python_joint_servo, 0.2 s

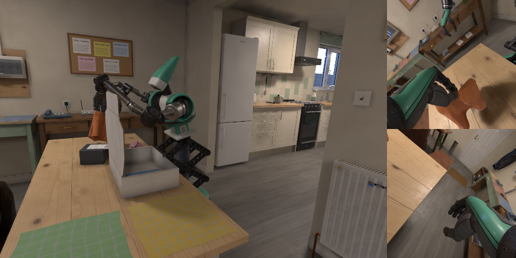R joints -20 89 61 138 81 -83 48, 433 -276 962, -1 0 -100, 100 0 -1, 34, tips 15 22 125, 21 71 125, 4 71 125, -12 71 122, -27 73 110. L joints 94 34 -42 80 100 -103 -41, 557 135 1014, -1 0 -100, 0 100 0, 0, tips 16 -37 125, 22 -50 126, 8 -50 126, -12 -47 122, -27 -49 109. Torso joints 140. Base. Camera 688 1524 1205, -46 -86 -21, -88 47 3
right.servo_j([-0.353, 1.562, 1.058, 2.414, 1.417, -1.443, 0.846])
right.gripper.move(0.034)
right.move_thumb(0.015, 0.022, 0.125)
right.move_index(0.021, 0.071, 0.125)
right.move_middle(0.004, 0.071, 0.125)
right.move_ring(-0.012, 0.071, 0.122)
right.move_little(-0.027, 0.073, 0.110)
left.servo_j([1.636, 0.587, -0.725, 1.393, 1.739, -1.800, -0.719])
left.gripper.move(0.000)
left.move_thumb(0.016, -0.037, 0.125)
left.move_index(0.022, -0.050, 0.126)
left.move_middle(0.008, -0.050, 0.126)
left.move_ring(-0.012, -0.047, 0.122)
left.move_little(-0.027, -0.049, 0.109)
torso.move(0.140)
base.move(0.000, 0.000, 0.000)

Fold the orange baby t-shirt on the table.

right.gripper.move(0.033)
right.move_thumb(0.015, 0.022, 0.124)
right.move_index(0.021, 0.072, 0.125)
right.move_little(-0.027, 0.074, 0.110)
left.servo_j([1.635, 0.587, -0.725, 1.394, 1.739, -1.800, -0.719])
left.move_thumb(0.021, -0.076, 0.104)
left.move_index(0.019, -0.028, 0.115)
left.move_middle(0.005, -0.039, 0.120)
left.move_ring(-0.012, -0.048, 0.122)
left.move_little(-0.027, -0.050, 0.109)
